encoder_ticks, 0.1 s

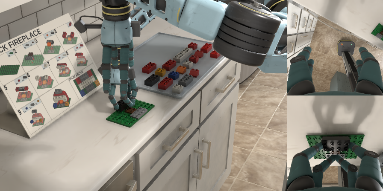R joints 78 27 -107 72 -82 69 -21, 495 -139 954, -17 8 -98, -45 -89 0, 57, tips 19 -35 130, 19 38 131, -19 5 132, -19 -5 132. L joints 125 61 -109 103 109 -98 130, 453 291 1274, 0 0 -100, 0 -100 0, 112, tips 19 66 131, 19 -66 131, -19 -66 131, -19 66 131. Torso joints 872. Base. Camera 315 1206 1726, 8 -87 -48, -100 -8 -1
2940,2360,825,2863,1113,2829,1809,57,19,-35,130,19,38,131,-19,5,132,-19,-5,132,3469,2745,813,3218,3284,928,3531,112,19,66,131,19,-66,131,-19,-66,131,-19,66,131,872,0,0,2048

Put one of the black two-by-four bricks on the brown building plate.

2938,2357,825,2858,1113,2827,1807,42,19,-8,123,19,-7,114,-19,-35,101,-19,34,101,3469,2745,813,3218,3284,928,3531,112,19,66,131,19,-66,131,-19,-66,131,-19,66,131,872,0,0,2048
